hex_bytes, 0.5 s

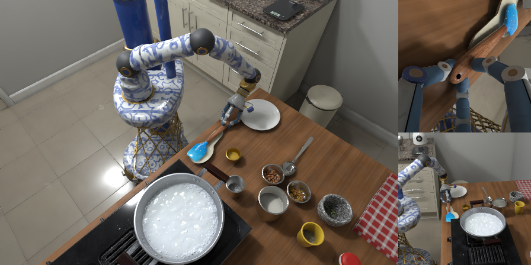R 108 942 718, -50 63 -59, -85 -47 21, 18, tips 0 -19 148, 18 8 147, -12 3 146. Camera 965, -1 82 58, 100 2 0

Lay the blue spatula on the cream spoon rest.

8038038038C171F940A9C8007377F38A48767FF74688F80B
